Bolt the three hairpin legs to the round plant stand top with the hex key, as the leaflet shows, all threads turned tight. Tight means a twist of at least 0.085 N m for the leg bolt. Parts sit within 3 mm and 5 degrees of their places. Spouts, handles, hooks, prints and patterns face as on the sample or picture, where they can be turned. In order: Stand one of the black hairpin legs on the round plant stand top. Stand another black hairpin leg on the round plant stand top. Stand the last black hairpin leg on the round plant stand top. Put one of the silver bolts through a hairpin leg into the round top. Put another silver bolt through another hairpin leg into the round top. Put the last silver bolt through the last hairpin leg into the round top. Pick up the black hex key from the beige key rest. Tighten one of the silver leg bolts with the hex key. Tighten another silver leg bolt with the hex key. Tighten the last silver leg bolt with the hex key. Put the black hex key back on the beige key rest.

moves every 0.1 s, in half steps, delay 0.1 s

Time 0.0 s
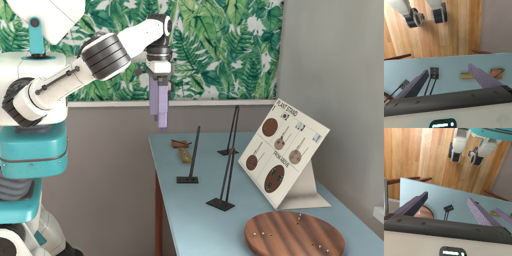C517 R476589557500600500475500597128e453534486 L473620648500600500475500597128e416563696

hold
R500494500 L500494500
R500482500e500482500 L500482500e500482500
R500466500e500464500 L500466500e500464500
R500454500e500456500 L500452500e500456500
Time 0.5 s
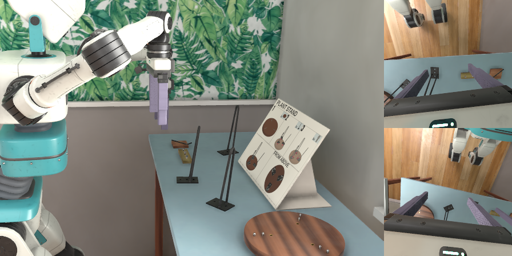C517 R476586557500600500475500597128e453533486 L473617648500600500475500597128e416561696

R500450500e500456502 L500450500e500456500
R500452500e500456502 L500454500e500456500
R500456500e500458500 L500458500e500458500
R500462500e500460500 L500462500e500460500
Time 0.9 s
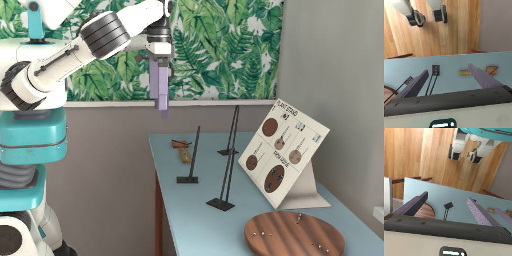C517 R476575557500600500475500597128e453523487 L473607648500600500475500597128e416552696

R500474500e502464498 L500472500e500466500
Re502480498 Le500482500
hold
hold
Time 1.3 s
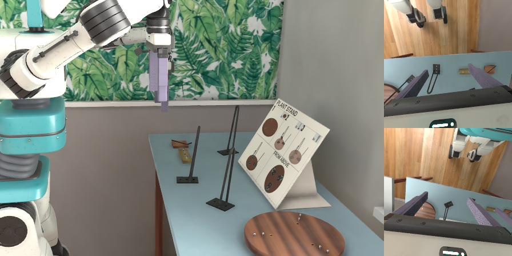C517 R476571557500600500475500597128e454515486 L473602648500600500475500597128e416545696

hold
hold
B501500500
B507500500
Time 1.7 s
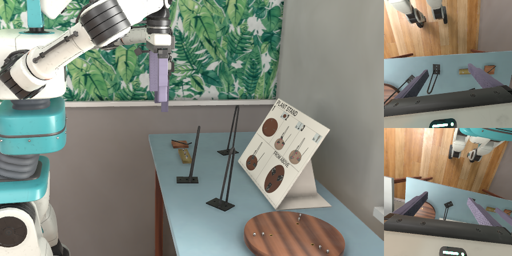C517 R476571557500600500475500597128e454516486 L473602648500600500475500597128e416545696

B518500500
B530500501
B541500501
B550500501
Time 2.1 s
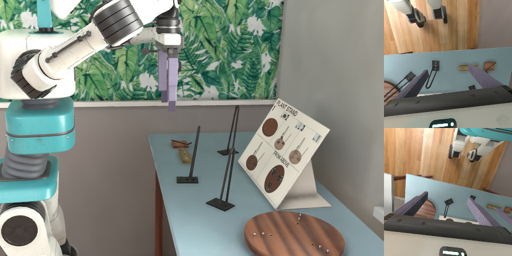C517 R485571559500600500475500597128e461516488 L482602650500600500475500597128e423545698

R502500500 B557500501
B562500501
B564500501
B563500501
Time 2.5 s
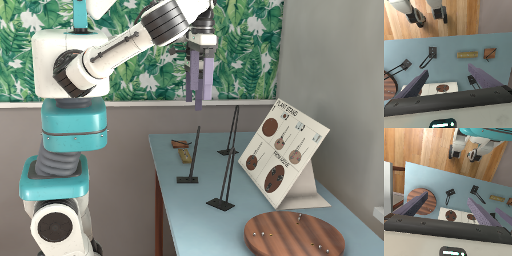C517 R510571566500600500475500597128e484516495 L507602657500600500475500597128e446545704

B560500501
B556500501
B549500501
B540500501
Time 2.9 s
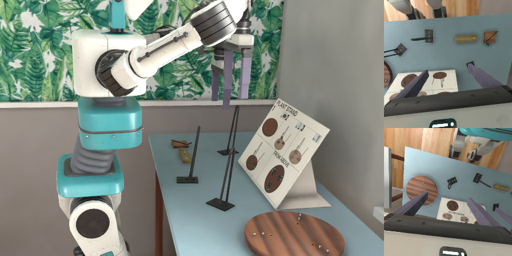C517 R536571573500600500474500597128e511516502 L532602664500600500474500597128e472545711

B529500501
B517500501
B506500500
hold
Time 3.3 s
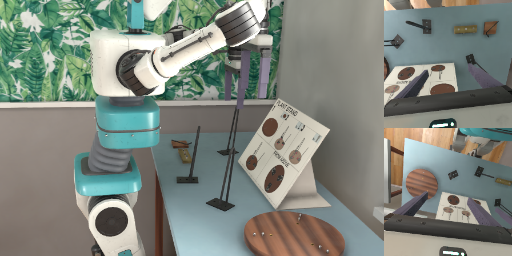C517 R547571577500600500474500597128e524516506 L543602667500600500474500597128e485545715

hold
hold
hold
hold
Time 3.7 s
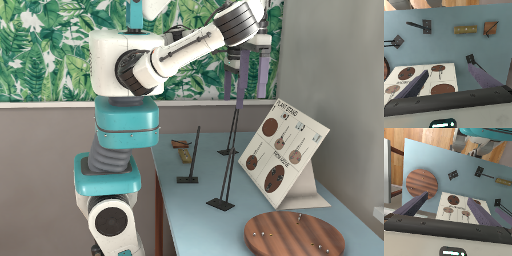C517 R546571576500600500474500597128e524516505 L542602667500600500474500597128e485545715

hold
R494516498502492500460
R488534496504482502460
R484550492506474502460
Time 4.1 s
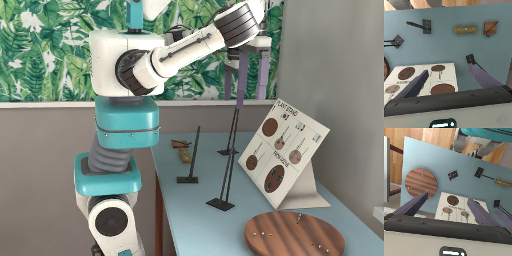C517 R545573576500600501470499595128e524517505 L542602667500600500474500597128e485545715

R480560492506470502500
R478564492506468504460
R478564492506468504460e497532474
R478566492506468504472
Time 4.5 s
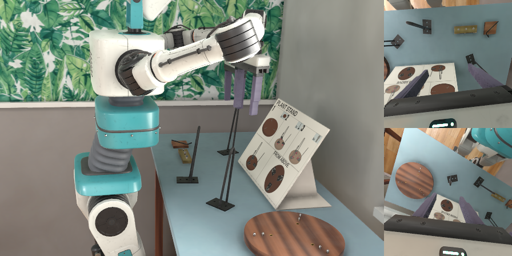C517 R541586574497600505449494586062e525525499 L542602667500600500474500597128e485545715

R478568494506468504500
R480574496506470506500
R482574498504474504500
R488558500502482502500
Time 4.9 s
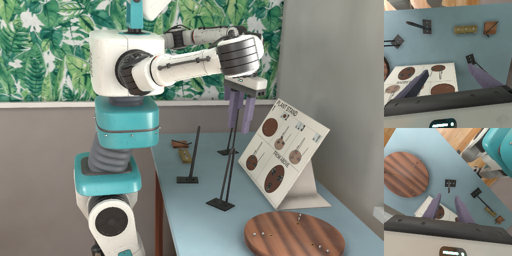C517 R536602573492599508431488571045e525533495 L542602667500600500474500597128e485545715

R492538502502490502500
R496522502e502504502
R498512500e500496502
R500504500
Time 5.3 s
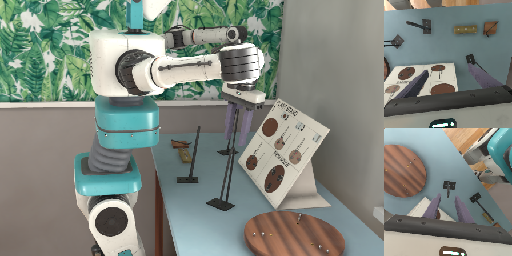C517 R535610574490599509426487566045e526537494 L542602667500600500474500597128e485545715

hold
hold
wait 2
R498522502
R496546504
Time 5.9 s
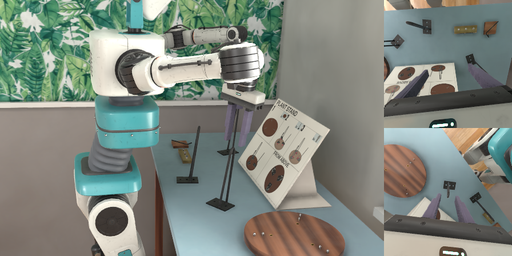C517 R535610574490599509426487566045e526536494 L542602667500600500474500597128e485545715

R494554506
R494550506500500500476
R494542504
R496532502
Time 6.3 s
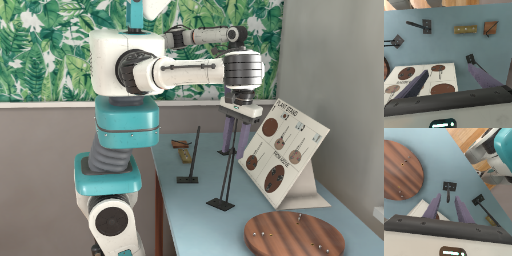C517 R534622575490599509426487566045e528541496 L542602667500600500474500597128e485545715

R498518502
hold
hold
R500498500500500500479
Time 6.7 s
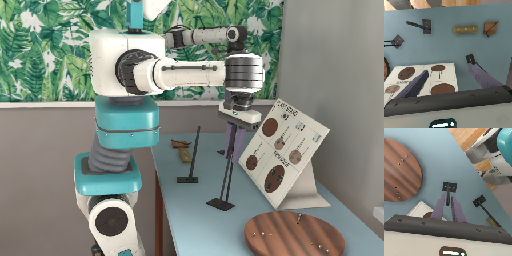C517 R533625575490599509426487566021e529543497 L542602667500600500474500597128e485545715

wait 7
R500498500
hold
hold
R500480500500504500500
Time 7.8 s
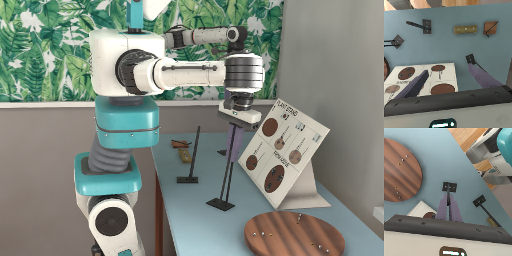C517 R533625575490599509426487566007e529543497 L542602667500600500474500597128e485545715

R500464498500510500500
R502458496500522500500
R502458490500532500500e482480480
R504464484502538500500e475482474
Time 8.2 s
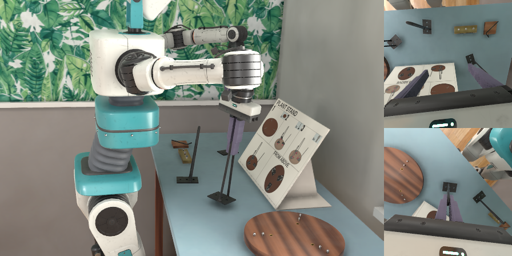C517 R534618574491599509435487575007e528540495 L542602667500600500474500597128e485545715

R506472478500538500500
R505478472500538500500
R507482470500538500500
R507484468500538500500
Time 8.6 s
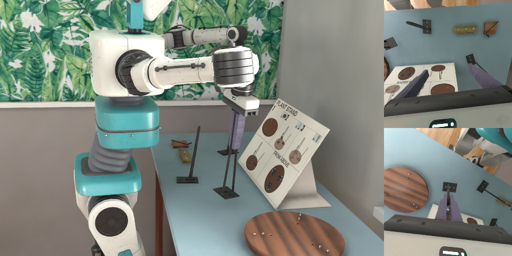C517 R535612569495599512459487590007e522538489 L542602667500600500474500597128e485545715

R507486466500538502500
R507488464500538502500
R507488464500538500500
R507490464500538500500
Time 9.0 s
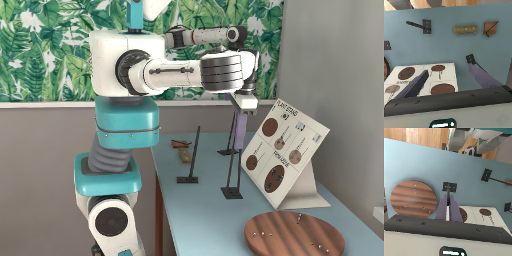C517 R536609561498599513487487598007e516540482 L542602667500600500474500597128e485545715

R507490464500536500500
R509490464500536500500
R509492462500538500500
R507492462500538500500
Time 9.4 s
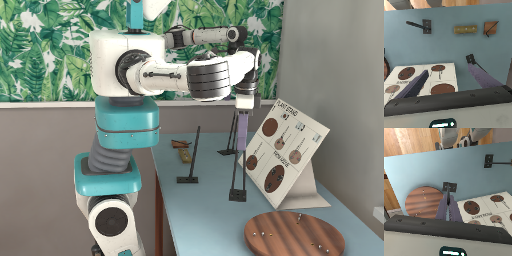C517 R538608554501599513512487598007e509542476 L542602667500600500474500597128e485545715

R507492462500538500500
R507492462500538500500
R509494462500538500500
R509494462500538500500
